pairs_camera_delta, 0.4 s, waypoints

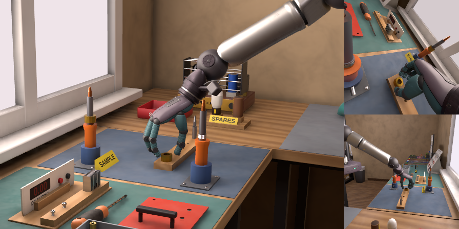R -12 88 1399, -2 97 24, -97 4 -26, 35, tips 15 21 124, 21 71 125, 4 71 125, -12 72 122, -28 72 110. Camera 471, 2 -97 -25

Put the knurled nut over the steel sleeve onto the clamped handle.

position x=+0 y=+10 z=+3 rotation rx=+0.1 ry=+0.0 rz=+0.1 grip=-8 thumb thumb_x=+0 thumb_y=+4 thumb_z=+0 index index_x=+0 index_y=-3 index_z=+0 middle middle_x=+0 middle_y=-3 middle_z=+0 ring ring_x=+0 ring_y=-2 ring_z=+0 little little_x=+0 little_y=+0 little_z=+0
